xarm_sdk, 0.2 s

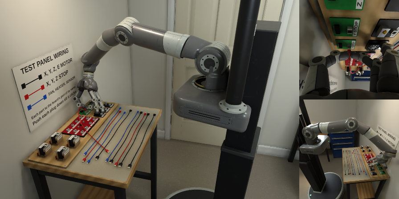R 737 46 44, -12 46 -88, -98 -21 2, 2, tips 0 -13 157, 30 97 176, 0 13 162, -30 94 176. Base. Camera -155 898 694, 43 -78 -45, -88 -48 -1
arm.set_servo_cartesian([736.7, 45.8, 43.6, 178.6, 28.1, -78.3])
arm.set_gripper_position(11)
arm.move_thumb(0.0, -12.6, 157.1)
arm.move_index(30.3, 96.5, 175.8)
arm.move_middle(0.0, 12.7, 161.9)
arm.move_ring(-30.3, 94.2, 176.2)
base.move(0.0, 0.0, 0.0)

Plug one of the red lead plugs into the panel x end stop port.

arm.set_servo_cartesian([738.0, 43.2, 40.2, 178.9, 24.2, -78.2])
arm.set_gripper_position(0)
arm.move_thumb(0.0, -2.8, 150.4)
arm.move_index(30.3, 94.5, 176.8)
arm.move_middle(0.0, -7.5, 147.9)
arm.move_ring(-30.3, 94.3, 176.4)
